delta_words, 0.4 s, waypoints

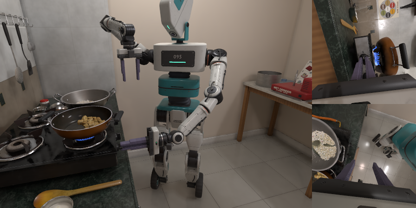R -147 243 1040, 0 100 0, 93 0 38, 70. L -158 480 712, -96 1 -26, 0 -100 0, 11. Base. Camera 545, -1 36 93, 100 2 0

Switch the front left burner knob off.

R away 1 tipaway 0 L down 1 away 1 tipaway 0 open 13
